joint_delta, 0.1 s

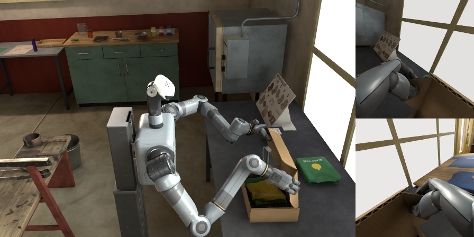R joints 25 20 -22 113 -14 -83 106, 657 -174 241, 68 37 -64, 51 -86 4, 4, tips 17 37 123, 24 56 124, 6 58 125, -14 63 122. L joints 55 65 -64 122 15 -85 155, 647 173 247, 71 -32 -64, -44 -90 -4, 1, tips 16 -39 123, 24 -55 123, 6 -58 125, -14 -63 122. Torso joints 635. Base. Camera 191 -1305 1210, -3 87 -48, 100 1 -4

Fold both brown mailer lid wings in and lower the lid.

R509480482488461469530498t500501500i500500499m500498499r500498499 L512467494492498447515499t502497499i500501500m500503499r500504499 B500500500
